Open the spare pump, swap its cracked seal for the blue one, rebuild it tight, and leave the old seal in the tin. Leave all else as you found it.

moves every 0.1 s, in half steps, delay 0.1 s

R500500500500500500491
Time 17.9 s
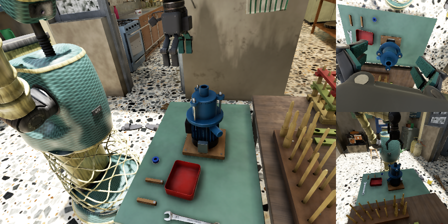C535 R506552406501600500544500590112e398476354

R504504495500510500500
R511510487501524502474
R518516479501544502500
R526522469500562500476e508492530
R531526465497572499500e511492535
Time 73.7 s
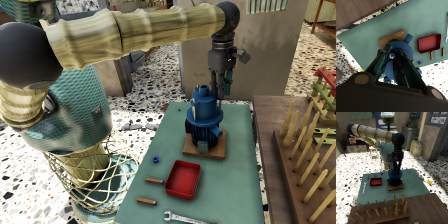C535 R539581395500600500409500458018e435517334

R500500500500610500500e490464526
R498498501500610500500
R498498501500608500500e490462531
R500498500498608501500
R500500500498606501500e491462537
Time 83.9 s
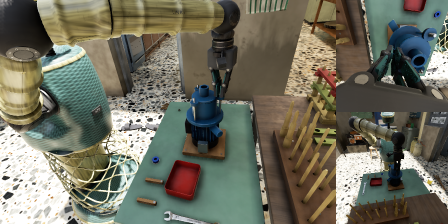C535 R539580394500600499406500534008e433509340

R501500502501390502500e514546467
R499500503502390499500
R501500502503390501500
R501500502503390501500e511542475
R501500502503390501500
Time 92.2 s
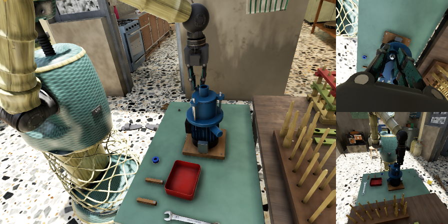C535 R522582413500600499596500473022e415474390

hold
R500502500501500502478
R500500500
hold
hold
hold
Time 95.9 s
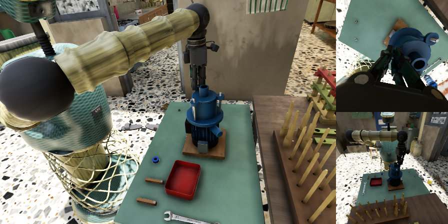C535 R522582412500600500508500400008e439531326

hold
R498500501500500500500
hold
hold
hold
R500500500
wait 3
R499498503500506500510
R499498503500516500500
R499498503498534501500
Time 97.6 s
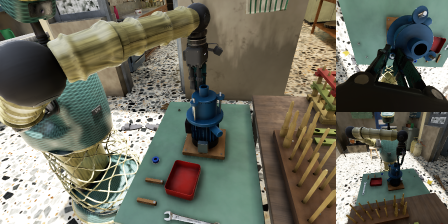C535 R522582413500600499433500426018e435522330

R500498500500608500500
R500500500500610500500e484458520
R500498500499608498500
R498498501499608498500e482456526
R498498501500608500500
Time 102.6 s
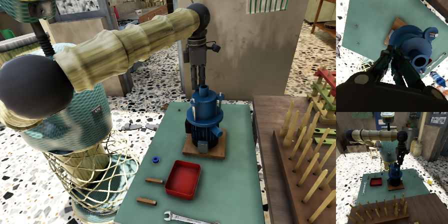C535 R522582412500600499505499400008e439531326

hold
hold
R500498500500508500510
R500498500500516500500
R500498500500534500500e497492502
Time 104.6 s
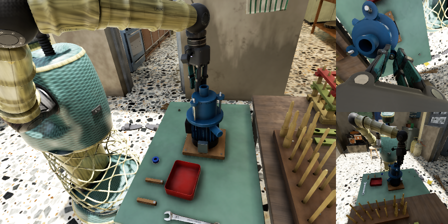C535 R522581413500600500465500594018e426498345

R500500500500606500500e480454550
R500498500500608500500
R498500501498608501500e481454561
R500498500497608499500
R500500500499608498500e481458568
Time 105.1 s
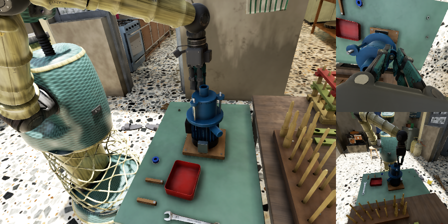C535 R522582413500600500561501579018e421485361

R498498501499608498500
R500500500500610500500e483466576
R501498502500610500500
R500500500500608500500e485474584
R500498500497602499482
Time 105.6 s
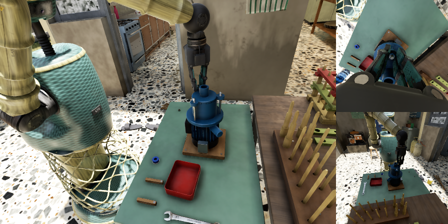C535 R522582413500600500599500489018e416476383

R500498500498568501500
R501500502500528500500e498496517
R500500500500486500500
R498500501500452500500
R498500501500420500500e508516429
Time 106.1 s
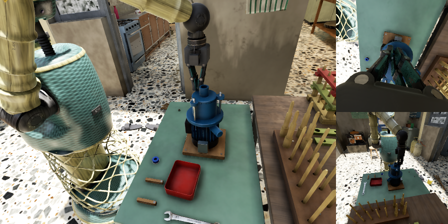C535 R522582413500600499597500474008e415475387

R498500501503398501500
R498500501503390501500
R498500501503388501500e518538410
R499500503501388502500
R499500503501388502500e522546417
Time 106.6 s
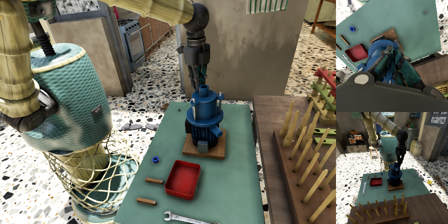C535 R522582413500600499574501567008e419483365

R499500503503388501500
R498500501504388503500e522552426
R498500501501388502500
R499500503501388502500e523554439
R499500503501390502500
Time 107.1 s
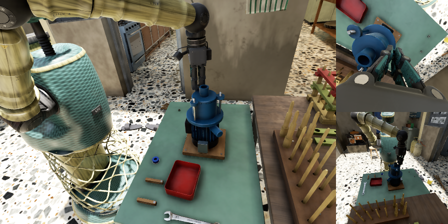C535 R522581412500600499479501598008e425496347

R499500503501388502500e522556449
R499500503501388502500
R500500500504390503500e522554458
R499500503501390502500e522554462
R499500503501390502500
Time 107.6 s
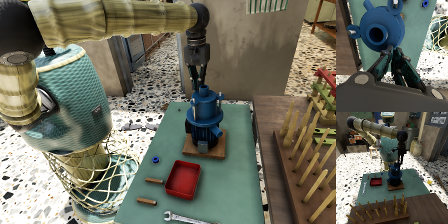C535 R522581412500600499405501531008e431510336

R499500503503388501500e520550470
R498500501503388501500
R500500500501390502500e519550476
R500500500501394502500
R499500503501396502500e515544482
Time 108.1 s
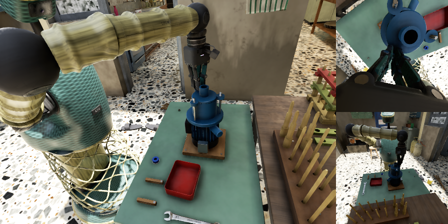C535 R522581412500600499425499434008e435522329

R499500503501396502500
R498500501501394502500e515542485
R500500500501396502500
R500500500501424502500e511532491
R500500500501468502500
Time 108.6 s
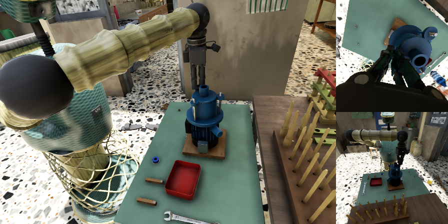C535 R522581412500600499505499400008e439532326

hold
R500500500500500500500
R498500501500500500510
R500500500500506500500
R500500500500512500500
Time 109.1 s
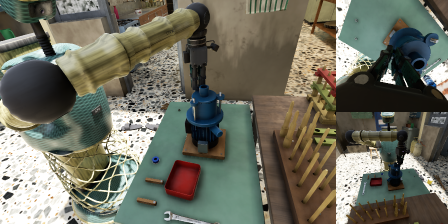C535 R522581412500600500507500400018e439532326

R499498503500528500500
R499500503500546500500e496484505
R501500502500570500500
R500500500500594500500e488466511
R500498500499606498500e486464512
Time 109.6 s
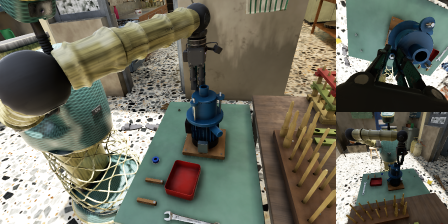C535 R522581412500600500455500411018e437526328

R498498501499608498500
R500498500500610500500e485456518
R498498501500608500500
R500500500500610500500e485458522
R500500500500608500500
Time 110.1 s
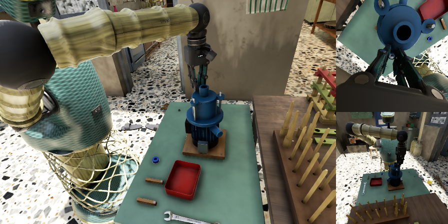C535 R522581413500600500400500492018e433515332

R500500500500608500500e483456528
R501498502497608499500e483456530
R499498503497608499500
R500498500500608500500e479452537
R500498500500608500500
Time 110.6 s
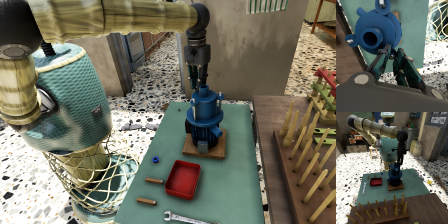C535 R522581413500600500441500581018e428502341

R500500500500608500500e481452543
R499498503499608498500e481454545
R498498501499608498500
R499498498500608500500e480454559
R500498500498606501500
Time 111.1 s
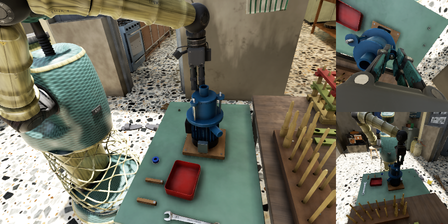C535 R522581413500600500538500592018e422489355

R500500500498608501500e483458567
R501500502499608498500
R500500500499606498500e481462573
R498498501500608500500
R499498503500608500500e484470582
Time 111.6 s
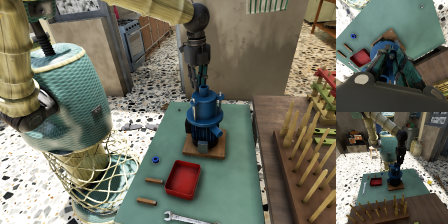C535 R522582413500600500599500516018e417478375

R500498500498608501482
R500500500497580499500e490484565
R500500500499542498500
R500500500500498500500
R500500500500462500500
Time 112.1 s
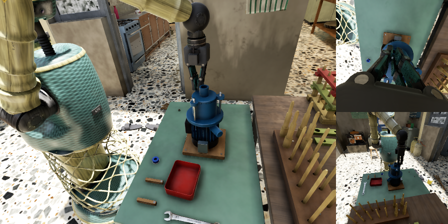C535 R522581413500600499592500461008e415475388

R498500501500428500500
R498500501501402502500e514524419
R498500501501390502500
R498500501503388501500e520538409
R499500503503388501500
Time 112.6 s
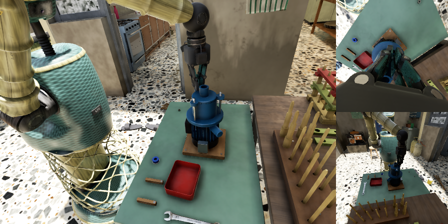C535 R522581413500600499589500545008e418481369

R499500503502388503500e523548418
R499500503501390502500
R499500503503390501500e523552427
R499500503504388503500
R499500503504388503500e523554439
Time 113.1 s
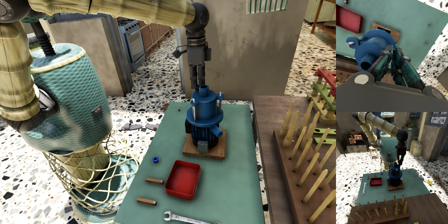C535 R522581412500600499505501600008e424493350

R499500503503390501500
R499500503503390501500e522554449
R499500503501390502500
R499500503501388502500e522556458
R499500503501388502500
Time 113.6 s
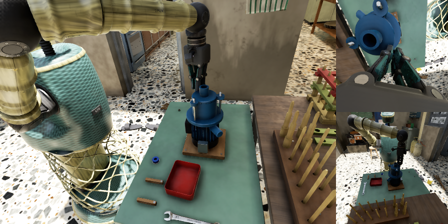C535 R522581412500600499417501555008e429507338

R499500503503388501500e522554465
R499500503503390501500
R501500502501390502500e519552473
R499500503501390502500
R499500503501394502500e518548479
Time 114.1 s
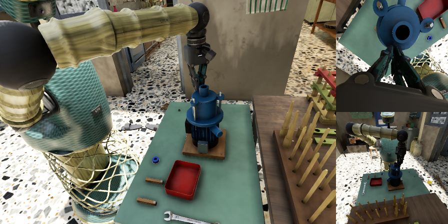C535 R522581412500600499410500456008e434519330

R499500503501394502500
R501500502504394503500e517546481
R501500502503394501500
R500500500501394502500e516542488
R499500503501414502500
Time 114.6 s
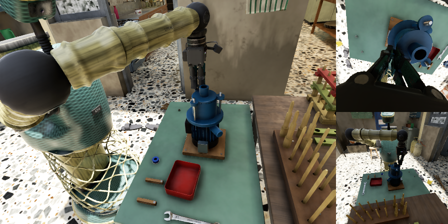C535 R522581412500600499488499401008e439531326

R499500503501456502500
hold
R499500503500498500500
hold
hold
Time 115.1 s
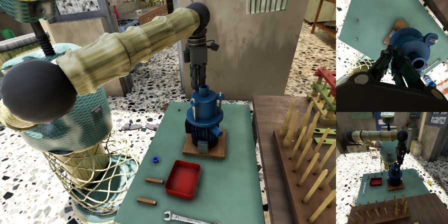C535 R522581412500600499508499400008e439533326

R500500500500508500510
R500500500500516500500
R498500501500534500500e497492502
R499500503500554500500
R501500502500578500500e491474508
